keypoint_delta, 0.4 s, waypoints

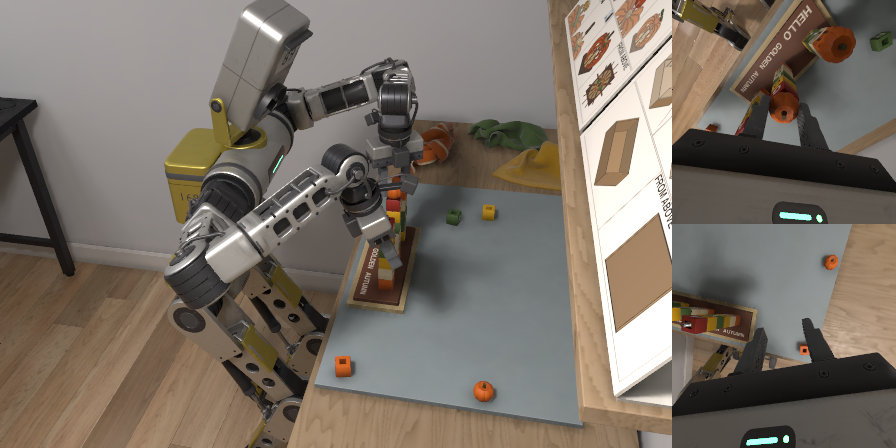R 69 752 940, 36 93 8, 21 1 -98, 47. L 95 793 1211, 0 100 0, 96 0 30, 36. Base. Camera 1027, -2 59 81, 100 4 0

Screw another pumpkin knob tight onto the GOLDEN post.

R500500500 L499501500512501506489501497 B500500500
